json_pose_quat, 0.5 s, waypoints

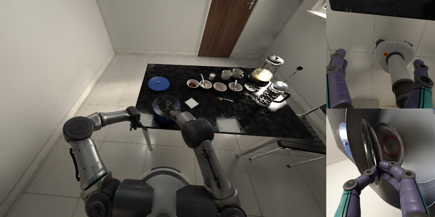R 502 11 101, 71 15 -68, -67 -14 -73, 0, tips 0 -6 96, 8 3 96, -8 3 96. L 348 182 65, 0 0 -100, 0 -100 0, 83, tips 0 50 96, 8 -49 97, -8 -49 97. Camera 54 6 693, 60 5 -80, 8 -100 0
{"right": {"position": [0.502, 0.011, 0.101], "rotation": [0.308, -0.712, 0.579, -0.251], "gripper": 0.000, "thumb": [0.000, -0.006, 0.096], "index": [0.008, 0.003, 0.096], "middle": [-0.008, 0.003, 0.096]}, "left": {"position": [0.348, 0.182, 0.065], "rotation": [0.000, -1.000, -0.001, 0.000], "gripper": 0.083, "thumb": [0.000, 0.050, 0.096], "index": [0.008, -0.049, 0.097], "middle": [-0.008, -0.049, 0.097]}}

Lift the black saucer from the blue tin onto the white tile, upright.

{"right": {"position": [0.501, 0.010, 0.109], "rotation": [0.364, -0.683, 0.559, -0.299], "thumb": [0.000, 0.016, 0.080], "index": [0.008, -0.013, 0.087], "middle": [-0.008, -0.013, 0.087]}}
